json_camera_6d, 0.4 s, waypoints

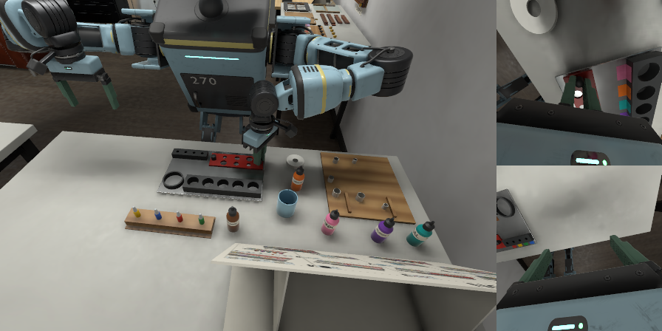R -430 -175 660, -1 70 71, -100 -8 6, 110. L 35 -21 743, -2 71 71, -58 57 -59, 15. Base. Camera 543, 2 -70 -71
{"right": {"position": [-0.430, -0.175, 0.660], "rotation": [-0.097, 0.706, -0.702, -0.995, -0.079, 0.058], "gripper": 0.110}, "left": {"position": [0.035, -0.021, 0.743], "rotation": [0.818, 0.417, -0.397, -0.575, 0.570, -0.587], "gripper": 0.015}, "base": [0.000, 0.000, 0.000]}

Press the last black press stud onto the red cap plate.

{"right": {"position": [-0.430, -0.175, 0.660], "rotation": [-0.097, 0.706, -0.702, -0.995, -0.079, 0.058], "gripper": 0.110}, "left": {"position": [0.035, -0.022, 0.741], "rotation": [0.818, 0.417, -0.397, -0.576, 0.570, -0.587], "gripper": 0.030}, "base": [0.000, 0.000, 0.000]}
